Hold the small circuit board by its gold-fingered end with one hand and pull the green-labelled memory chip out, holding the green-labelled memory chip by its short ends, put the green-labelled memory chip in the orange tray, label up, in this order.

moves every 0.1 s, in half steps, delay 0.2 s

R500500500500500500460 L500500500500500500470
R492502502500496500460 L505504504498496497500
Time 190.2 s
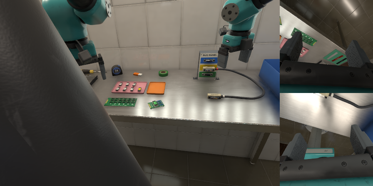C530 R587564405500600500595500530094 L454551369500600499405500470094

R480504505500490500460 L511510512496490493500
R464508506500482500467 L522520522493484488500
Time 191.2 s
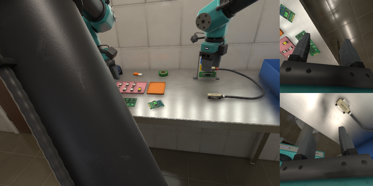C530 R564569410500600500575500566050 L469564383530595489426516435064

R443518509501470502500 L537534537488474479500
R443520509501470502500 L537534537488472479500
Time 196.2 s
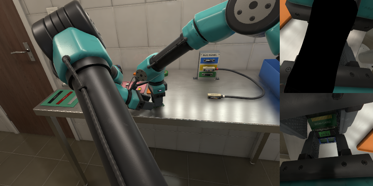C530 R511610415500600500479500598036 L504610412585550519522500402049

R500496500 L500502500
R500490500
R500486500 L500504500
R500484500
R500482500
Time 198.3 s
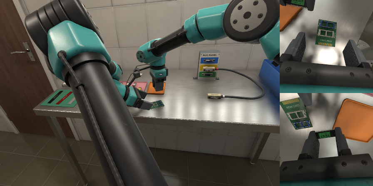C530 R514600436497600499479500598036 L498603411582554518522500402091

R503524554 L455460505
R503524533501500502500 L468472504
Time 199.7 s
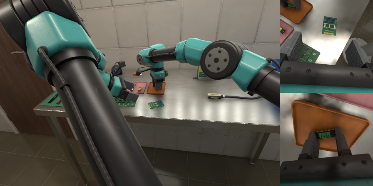C530 R515611451498600499479500598036 L486592412582554518522500402094

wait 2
R500502500500500500512
hold
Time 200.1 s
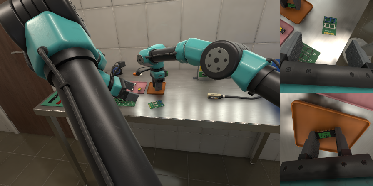C530 R515611451498600499479500598036 L486592412582554518522500402094

hold
hold
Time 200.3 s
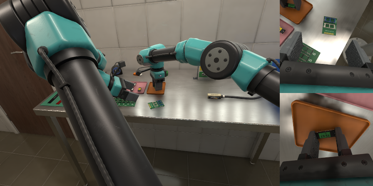C530 R515611451498600499479500598045 L486592412582554518522500402094

R500488500
R502466499
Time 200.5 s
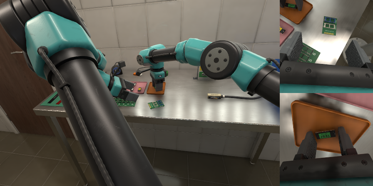C530 R515611451498600499479500598048 L486592412582554518522500402094

R503438494500500500540
R508414486500500500540
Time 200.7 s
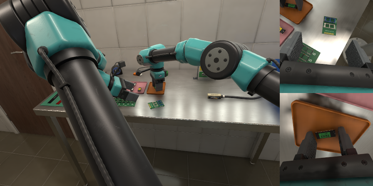C530 R515610451498600499479500598048 L486592412582554518522500402094

R513406479500500500540
R519414473500500500536
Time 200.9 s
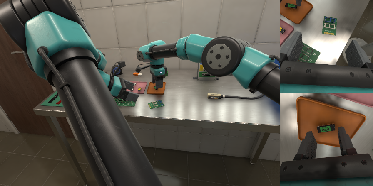C530 R516602450498600499479500598054 L486592412582554518522500402094

R515442478
R508472489
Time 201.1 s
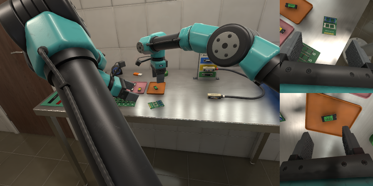C530 R517592448498600500479500598072 L486592412582554518521500402094

hold
hold
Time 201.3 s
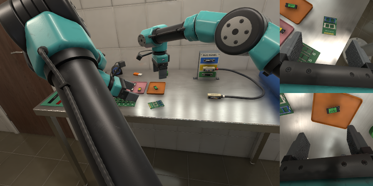C530 R519586446498600500479500598090 L486592412582554518522500402094

hold
hold
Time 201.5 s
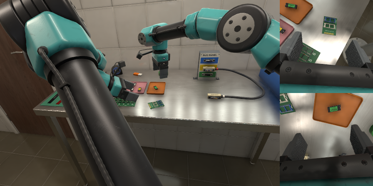C530 R519586445498600500479500598094 L486592412582554518522500402094

hold
hold
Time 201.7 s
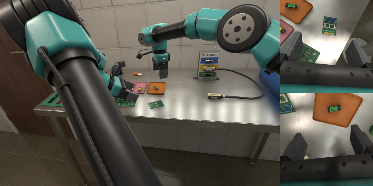C530 R519586445498600500479500598094 L486592412582554518522500402094

hold
hold
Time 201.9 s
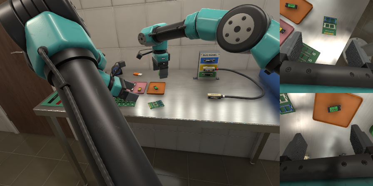C530 R519586445498600500479500598094 L486592412582554518522500402094

hold
hold
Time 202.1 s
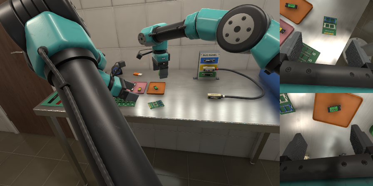C530 R519586445498600500479500598094 L486592412582554518522500402094

done
